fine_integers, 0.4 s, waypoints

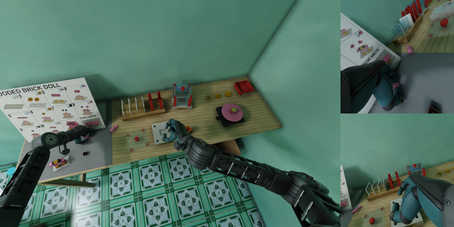R 471 -44 920, 31 67 -67, 91 -42 0, 13, tips 18 27 106, 18 67 108, 7 43 74, -10 40 66. L 598 382 756, 0 0 -100, -80 59 0, 4, tips 18 -33 106, 18 -60 108, 6 -43 70, -10 -40 61. Base. Head -13 60. Camera 225 -15 1515, 49 -11 -87, -23 -97 0
47137,-4362,92025,-21355,-13541,-9457,1284,1774,2734,10645,1774,6688,10754,652,4348,7396,-1017,4049,6595,59764,38158,75582,14109,-27997,27,362,1785,-3294,10584,1843,-5980,10768,635,-4331,6981,-1017,-4040,6132,0,0,0,-2271,10483

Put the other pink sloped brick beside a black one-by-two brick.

47086,-4362,92008,-21356,-13539,-9453,1293,1773,2669,10625,1772,6693,10750,654,4349,7406,-1015,4049,6605,59593,38318,76894,14261,-27983,-80,0,1811,-3590,10407,1904,-5464,10536,636,-4332,6499,-1016,-4147,5689,0,-2,-1,-2263,10480
